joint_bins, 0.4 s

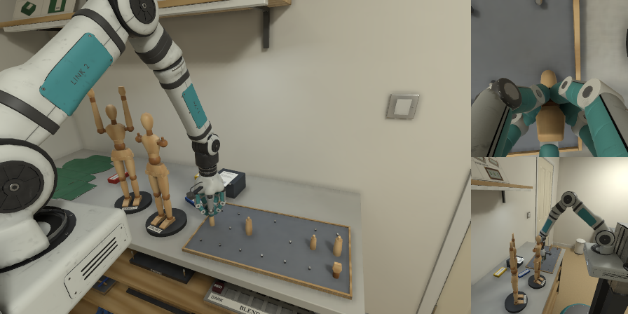R joints 14 45 109 3 26 -40, 534 -109 71, 0 2 -100, 92 40 1, 11, tips 0 -13 146, 13 -4 146, 8 12 147, -9 11 147, -13 -4 147. Torso joints 801. Camera -141 -408 600, 88 26 -41, 26 -96 -4

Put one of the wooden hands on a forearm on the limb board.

128 133 127 128 125 128 0 127 131 125 124 129 125 125 124 125 131 124 123 132 129 125 128
